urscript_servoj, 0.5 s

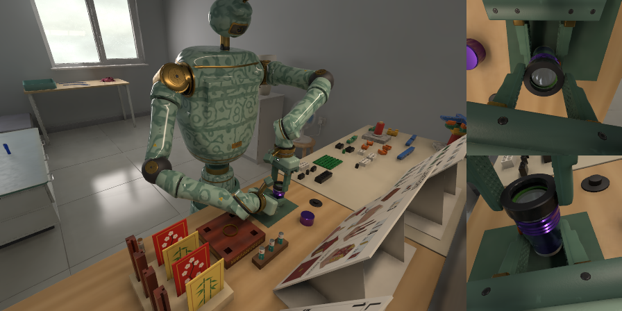R joints 33 32 -50 84 -87 65 -104, 434 -47 26, -4 93 -37, 100 4 -1, 37. L joints 98 1 -113 86 -110 78 -38, 433 -45 87, 0 -1 -100, -98 18 0, 48. Torso joints 317. Base. Camera 824 -609 533, -67 59 -45, 66 76 1
servoj([0.5811, 0.5628, -0.8654, 1.4578, -1.5144, 1.1285, -1.8177]) # right
rq_move(169) # right
servoj([1.7139, 0.0152, -1.9745, 1.5062, -1.9197, 1.3663, -0.6585]) # left
rq_move(144) # left
set_torso([0.317])
set_base([0.000, 0.000, 0.0000])

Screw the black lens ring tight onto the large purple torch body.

servoj([0.5804, 0.5617, -0.8637, 1.4546, -1.5110, 1.1309, -1.8243]) # right
rq_move(192) # right
servoj([1.7571, -0.0127, -2.0438, 1.5012, -1.8280, 1.2998, -1.6918]) # left
rq_move(166) # left
set_base([0.000, 0.000, 0.0001])
